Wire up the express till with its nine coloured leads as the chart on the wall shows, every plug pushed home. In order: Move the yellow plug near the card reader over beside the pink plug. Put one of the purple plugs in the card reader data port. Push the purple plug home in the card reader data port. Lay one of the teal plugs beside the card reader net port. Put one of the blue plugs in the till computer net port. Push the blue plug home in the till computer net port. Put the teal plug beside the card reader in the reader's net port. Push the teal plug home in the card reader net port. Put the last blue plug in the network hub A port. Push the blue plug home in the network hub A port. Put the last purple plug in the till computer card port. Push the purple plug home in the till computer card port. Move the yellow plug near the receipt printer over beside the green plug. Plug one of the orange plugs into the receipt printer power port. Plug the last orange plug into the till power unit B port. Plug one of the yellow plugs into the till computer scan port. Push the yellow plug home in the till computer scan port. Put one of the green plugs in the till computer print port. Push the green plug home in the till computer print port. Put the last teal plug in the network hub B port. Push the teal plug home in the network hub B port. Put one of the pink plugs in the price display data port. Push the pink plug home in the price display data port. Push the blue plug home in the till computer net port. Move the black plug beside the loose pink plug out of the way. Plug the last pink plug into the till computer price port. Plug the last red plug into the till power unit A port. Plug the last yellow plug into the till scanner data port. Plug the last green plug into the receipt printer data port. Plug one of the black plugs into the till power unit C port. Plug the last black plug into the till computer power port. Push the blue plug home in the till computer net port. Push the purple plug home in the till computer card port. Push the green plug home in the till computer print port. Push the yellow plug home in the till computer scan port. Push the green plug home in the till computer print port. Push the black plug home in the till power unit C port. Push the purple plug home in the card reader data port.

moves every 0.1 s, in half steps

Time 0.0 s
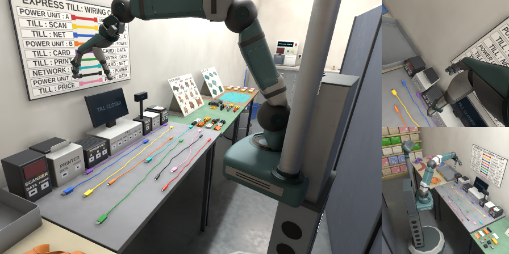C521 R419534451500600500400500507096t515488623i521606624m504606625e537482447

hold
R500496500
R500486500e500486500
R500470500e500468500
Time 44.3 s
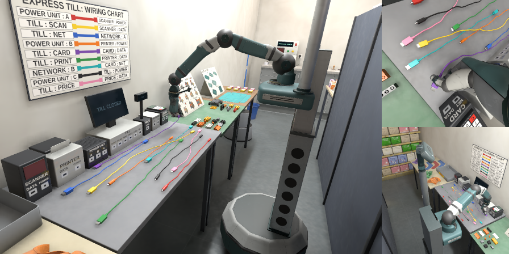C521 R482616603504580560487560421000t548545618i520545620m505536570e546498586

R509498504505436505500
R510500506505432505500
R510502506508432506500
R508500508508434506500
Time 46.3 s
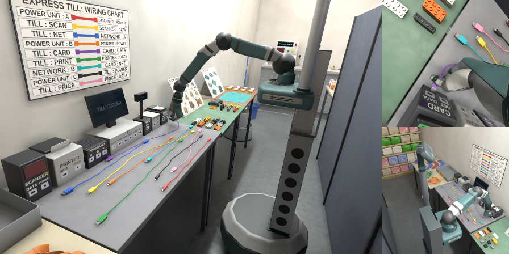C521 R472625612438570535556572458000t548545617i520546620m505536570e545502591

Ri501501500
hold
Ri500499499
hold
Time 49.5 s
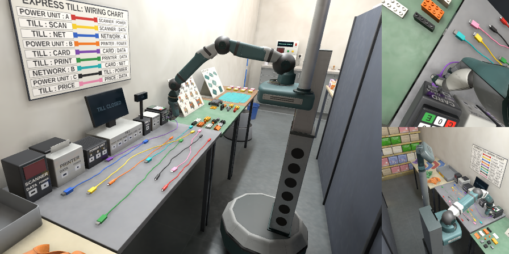C521 R468624613443574537558567455000t549547617i521547620m505536570e544507591

R496500507
R496500507
hold
R494500501
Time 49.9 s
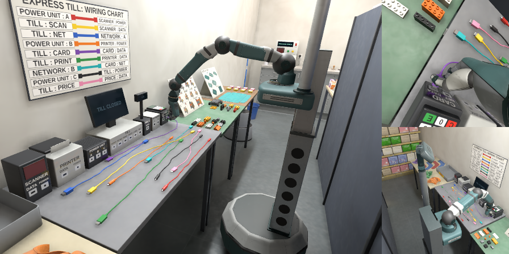C521 R468624613443574537558568455000t549547617i521548620m505536570e544507592

R491500498
hold
hold
R495500503
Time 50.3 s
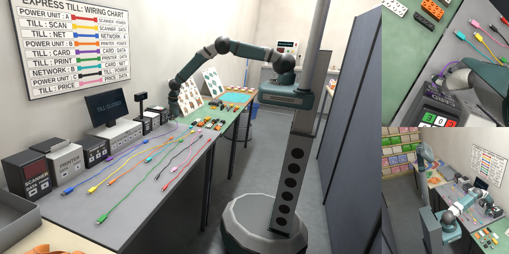C521 R468624613443574537558568454000t549547616i521548620m505536570e544507591

hold
R495500503
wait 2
R495500503500498500500
R493500504500496500500
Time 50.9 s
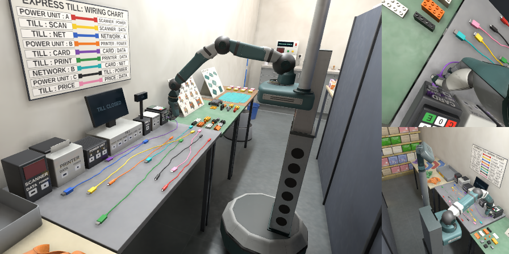C521 R468624613443574537558568455000t549547617i521548620m505536570e544507591

hold
R493500504
R493500506
R493500504
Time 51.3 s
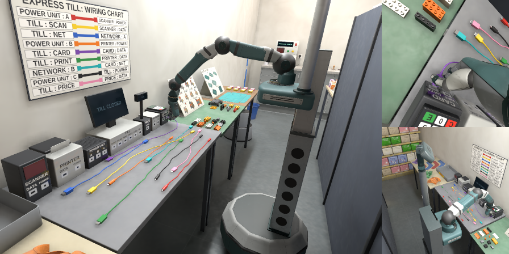C521 R468624613443574536559567455000t548547617i521548620m505536570e544507592

R490500502
hold
hold
R490500502500498502500
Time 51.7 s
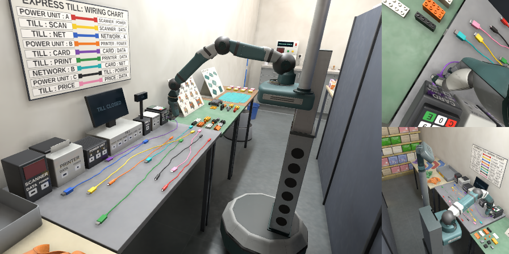C521 R468624613443574536559567455000t548547617i521548620m505536570e544508592

hold
hold
R493502504
hold
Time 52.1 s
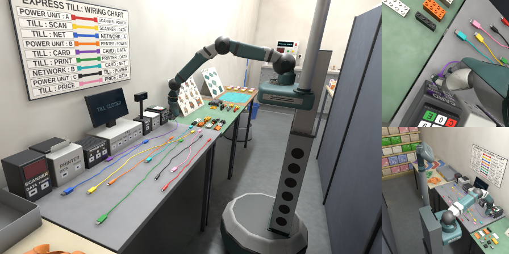C521 R468624613443573536559568455000t548547617i521549620m505536570e544508592

hold
hold
R496502501
R498502500
R498502499
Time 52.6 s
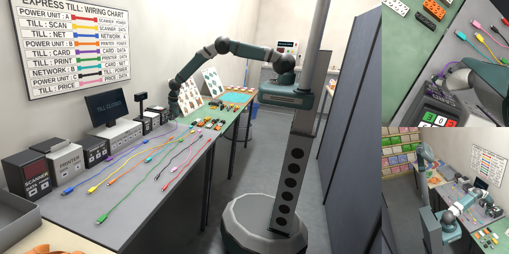C521 R468624613442573536559568456000t548546617i521548620m505536570e544507592

R495502497
hold
R494500500
R495500503
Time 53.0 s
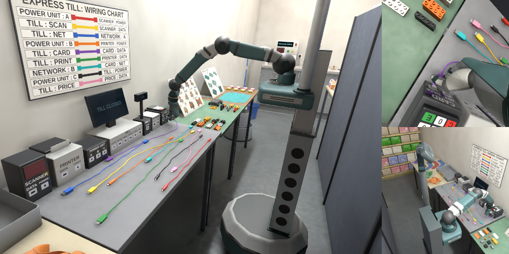C521 R468625613442573536559568456000t549547617i521547620m505536570e544507591

R498500507
R496498507
R495496505
R494496500
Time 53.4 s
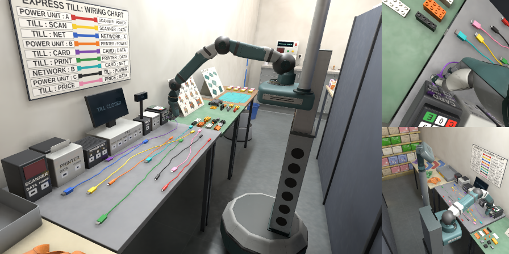C521 R468624613442573536559568456000t548546617i521548620m505536570e544507592

R491498498
R491498498
hold
R495502503
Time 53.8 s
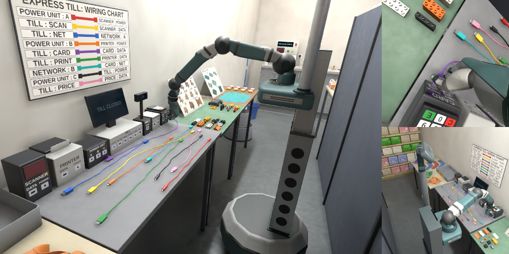C521 R468624613443573536559568455000t549547617i521548620m505536570e544507591

R496502507
R496502507
hold
R493500504
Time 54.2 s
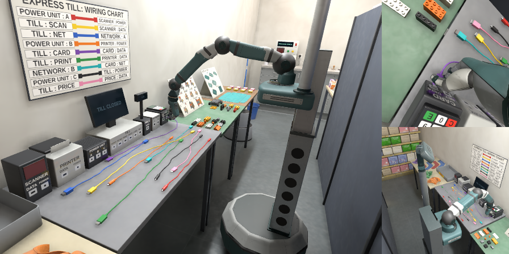C521 R468624613443573536559568456000t548547617i521548620m505536570e544507592

R492500502
hold
R492502502
hold
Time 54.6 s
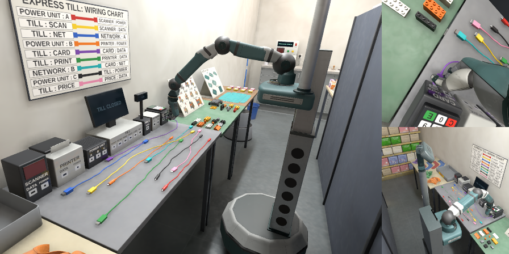C521 R468624613443573536559568456000t548547617i521548620m505536570e544508592

hold
R500500500
R507500496
R513502495
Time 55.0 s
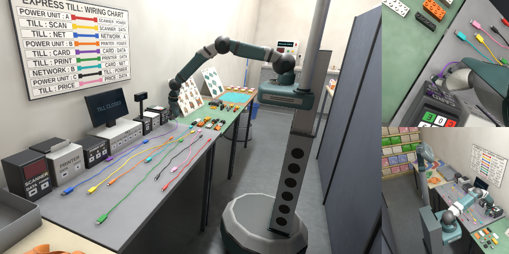C521 R469624613442573536559568456000t548545617i521547620m505536570e544506591

R515500494
R511498495
hold
hold
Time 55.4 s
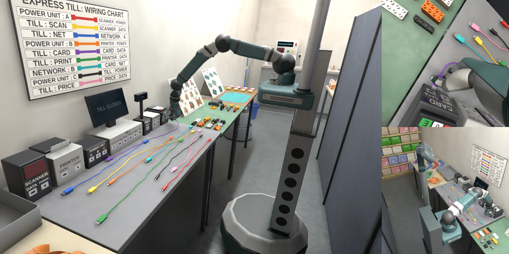C521 R471624612442573536559568456000t548544618i521546620m505536570e544505591

hold
R497504503500498500500
R491506506500496500500
R491504506
